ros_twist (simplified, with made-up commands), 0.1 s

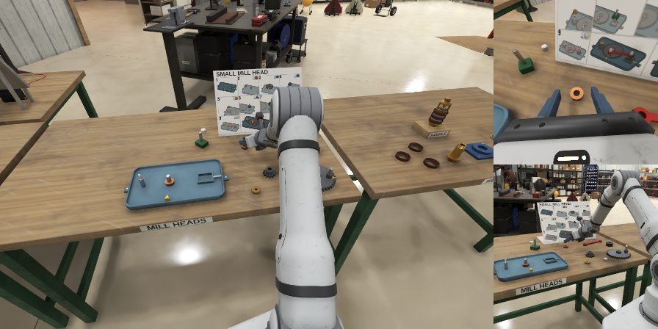R 807 -181 60, 81 15 -57, 18 -98 0, 58. Base. Head -20 42. Camera 2 121 679, 70 -26 -66, -34 -94 0

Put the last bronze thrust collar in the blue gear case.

twist: {linear: {x: 0.043, y: 0.013, z: -0.078}, angular: {x: 0.00, y: 0.00, z: 0.00}}
gripper: {position: 0.058}
cmd_vel: {linear: {x: 0.000, y: 0.000}, angular: {z: 0.00}}
head: {pan: 0.00, tilt: 0.00}
